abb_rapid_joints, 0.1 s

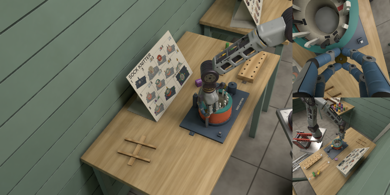R joints 8 18 114 0 48 -127, 780 -69 134, 0 0 -100, -48 88 0, 1, tips 19 -9 146, 18 9 146, -18 7 146, -18 -5 146. Torso joints 312. Camera 1029 940 1335, 2 -69 -72, -99 8 -10
MoveAbsJ [8.4,17.5,114.1,0.2,48.3,-127.1], vmax, fine, tool0;
g_MoveTo 1.3;
Set_thumb [18.9,-8.7,146.0];
Set_index [18.4,8.6,145.7];
Set_middle [-18.4,7.5,146.1];
Set_ring [-18.4,-5.4,145.9];
Set_torso [312.0];

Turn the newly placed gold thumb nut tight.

MoveAbsJ [8.4,17.5,114.1,0.1,48.2,-97.6], vmax, fine, tool0;
g_MoveTo 0.0;
Set_thumb [18.3,0.5,141.6];
Set_index [18.4,-4.7,139.7];
Set_middle [-18.4,-5.5,139.1];
Set_ring [-18.4,5.8,139.9];
